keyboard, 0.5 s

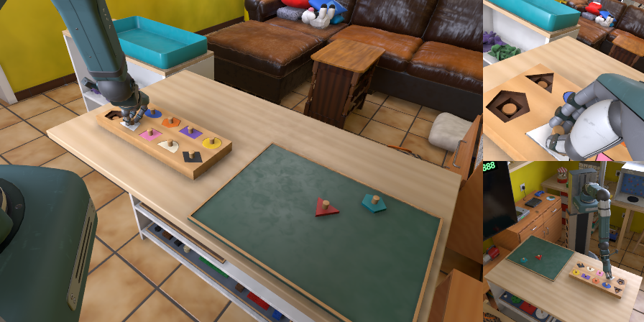R -305 507 780, -36 92 17, 43 0 90, 8, tips 15 34 124, 24 57 125, 6 58 124. Base. Camera 559, 3 64 77, 100 -5 0

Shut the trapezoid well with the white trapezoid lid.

> z6 thumb -1 -10 2 index 1 8 1 middle 0 6 1
